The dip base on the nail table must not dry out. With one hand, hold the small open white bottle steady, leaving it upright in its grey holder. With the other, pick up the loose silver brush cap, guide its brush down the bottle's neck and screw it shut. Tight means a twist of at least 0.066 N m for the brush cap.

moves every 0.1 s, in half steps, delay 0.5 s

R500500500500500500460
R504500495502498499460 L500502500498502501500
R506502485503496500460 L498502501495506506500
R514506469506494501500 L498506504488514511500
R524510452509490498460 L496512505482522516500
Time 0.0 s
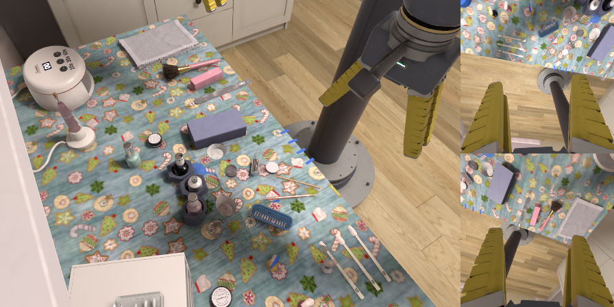C555 R480598420500600500427500568110e452553500 L552594330500600500427500568110e638530316

R531514436510484497460 L495516506476530521500
R536518425513482497460e515510395 L493518508471536525500
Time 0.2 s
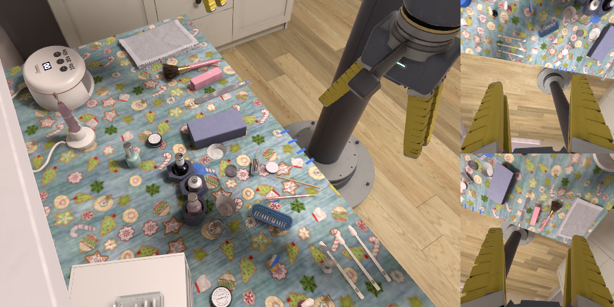C555 R480598420500600500427500568110e452553500 L552594330500600500427500568110e638530316

R538522421513482497472e525514391 L494520509467536525500
R539526420513484497500e530514394 L494524509464536525500
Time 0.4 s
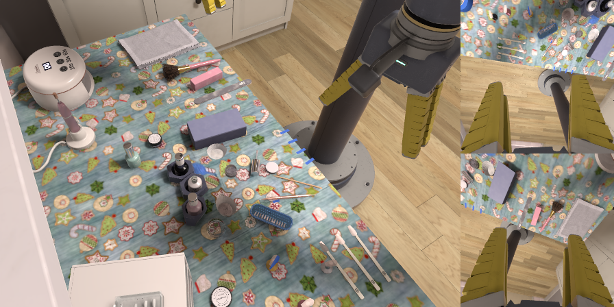C555 R481599417500600502426499567095e452553498 L552594330497600497429500571110e638531316

R536528422512484496500 L494526509463536524500
R538530421510484497500 L494528509460534520500
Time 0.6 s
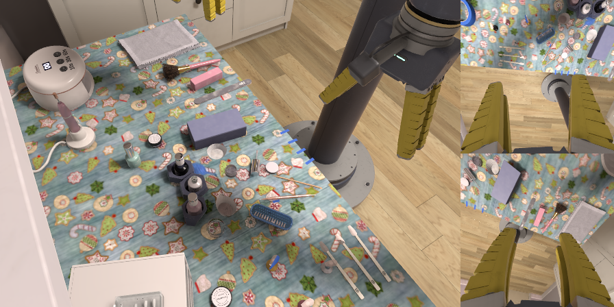C555 R484600412501600505423497563069e453553491 L552596330490599490436501577110e641533316

R537534424510484497500 L493528508457532520500
R536536425509484496500e552526410 L493530508456530518500
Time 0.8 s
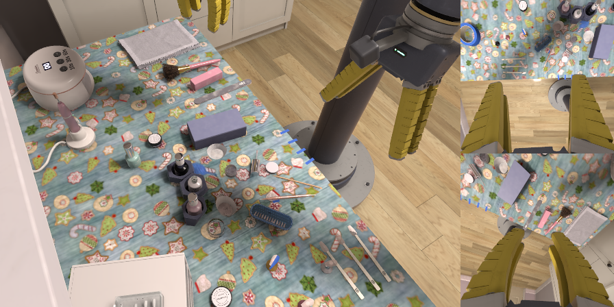C555 R488602403502599511418495557041e454554479 L551598331479596481448505585110e645538316

R536540425511484494500e558532415 L494530509454528515500
R535544428511484494500e564530416 L494532509451526515500
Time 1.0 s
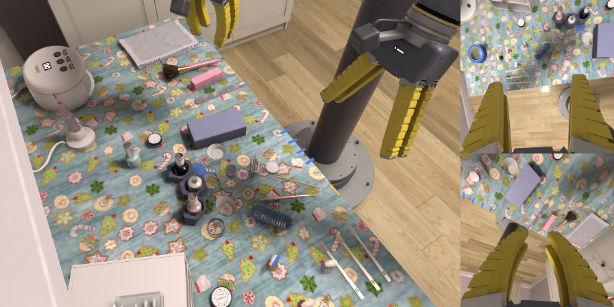C555 R492605394502599516415493552035e457555467 L550601332467590472459513590110e648544316

R534548429511484494500e569530419 L495532506451524515500
R533552432511484494500e576532422 L495532506450522513500
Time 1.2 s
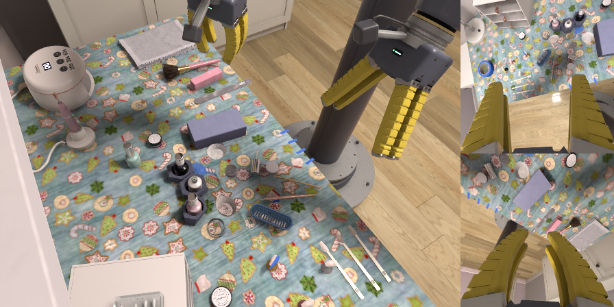C555 R496608386502598521412492547035e462557456 L550604333457582463469525592110e652551317

R533556435511482494500e586534424 L495532506447520513500
R530560437511482494500e594536426 L496532508446518511500
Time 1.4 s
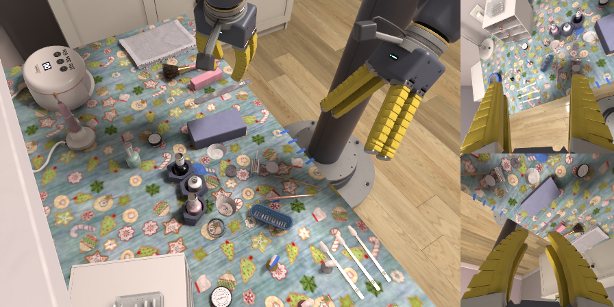C555 R500612378503597525409492541035e467559446 L549607334448573456477538590110e655558318

R527566447511482492500e602536432 L496532505446514511500
R523570455511484492500e608534437 L498530504447510510500
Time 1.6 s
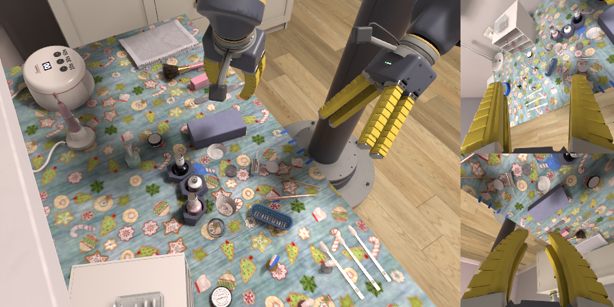C555 R504617370504595530407493535035e474562437 L548611335440561449483553583110e657564320

R519570465508486494500 L498526507450508508500
R516570475505488496500 L496522505455506507500
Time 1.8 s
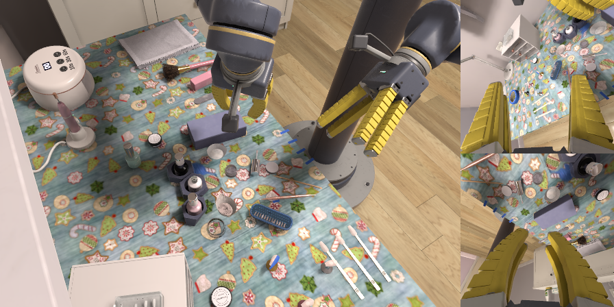C555 R508623362505594535404494529035e483565428 L548614336433548444487567573110e658570322

R510560487503492498500 L498518504462504506500
R505540494 L500512503475502504500e489516508
